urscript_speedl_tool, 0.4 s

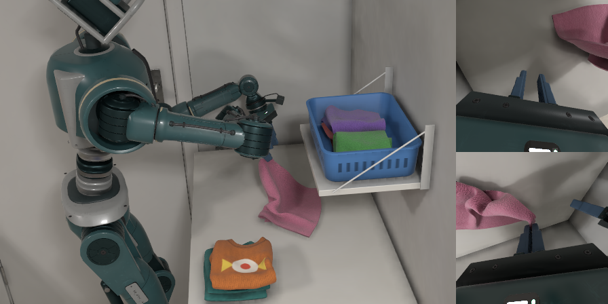R 47 934 1674, 50 80 33, -23 -25 94, 4. L 69 977 1833, 31 93 -20, -55 0 -84, 24. Base. Camera 1845, -4 48 88, 100 8 0

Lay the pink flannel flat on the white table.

speedl(in_tool([0.127, 0.056, 0.078, -0.33, 0.30, 0.05]), a=5) # right
rq_move(255) # right
speedl(in_tool([0.000, 0.000, 0.000, 0.00, 0.00, 0.00]), a=5) # left
rq_move(200) # left
set_base([0.000, 0.000, 0.000])
